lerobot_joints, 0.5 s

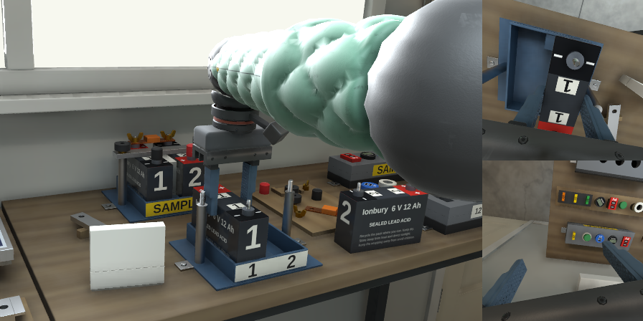R joints 120 59 -99 114 -70 99 -124, 661 -300 344, 0 0 -100, 0 100 0, 110. L joints 100 65 -103 106 92 -84 20, 745 428 93, 0 1 -100, 35 94 1, 50. Torso joints 572. Base. Camera 250 1044 400, 59 -76 -29, -78 -63 6
{"right_j1.pos": 119.5, "right_j2.pos": 59.0, "right_j3.pos": -98.9, "right_j4.pos": 114.3, "right_j5.pos": -69.8, "right_j6.pos": 98.6, "right_j7.pos": -124.4, "right_grip.pos": 100, "left_j1.pos": 99.6, "left_j2.pos": 64.9, "left_j3.pos": -103.4, "left_j4.pos": 105.6, "left_j5.pos": 91.9, "left_j6.pos": -84.1, "left_j7.pos": 19.6, "left_grip.pos": 45, "t1.pos": 571.9, "forward.pos": 0.0, "left.pos": 0.0, "turn_left.pos": 0.0}

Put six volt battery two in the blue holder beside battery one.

{"right_j1.pos": 119.4, "right_j2.pos": 59.0, "right_j3.pos": -99.0, "right_j4.pos": 114.2, "right_j5.pos": -69.9, "right_j6.pos": 98.5, "right_j7.pos": -124.4, "right_grip.pos": 100, "left_j1.pos": 102.0, "left_j2.pos": 64.9, "left_j3.pos": -103.6, "left_j4.pos": 105.4, "left_j5.pos": 93.5, "left_j6.pos": -85.9, "left_j7.pos": 19.3, "left_grip.pos": 59, "t1.pos": 573.0, "forward.pos": 0.1, "left.pos": -0.1, "turn_left.pos": 0.0}
